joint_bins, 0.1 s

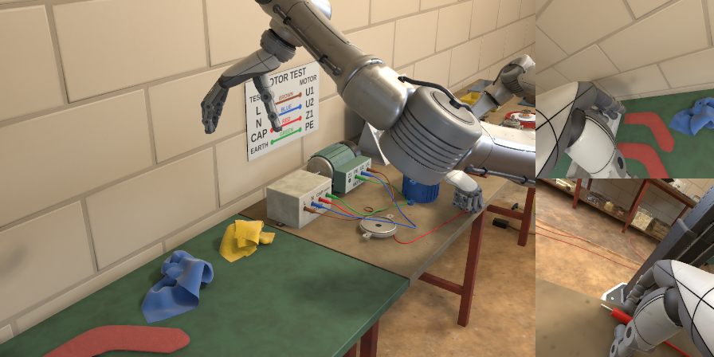R joints 55 77 -96 97 -72 75 44, 344 -406 3, -4 -11 -99, -94 35 0, 9, tips 17 32 122, 19 68 123, 7 47 80, -11 43 71. L joints 93 89 -61 87 -100 91 -136, 611 452 512, 0 0 -100, -89 -46 0, 104, tips 9 10 133, 25 -112 135, 6 -113 135, -11 -113 131. Torso joints 809. Camera 64 1250 833, 48 -77 -41, -85 -52 -2

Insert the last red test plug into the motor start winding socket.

128 128 128 128 128 128 128 11 129 131 129 129 126 129 128 128 128 128 128 128 128 128 128 128 128 128 128 255 128 128 128 128 128 128 128 128 128 128 128 128 128
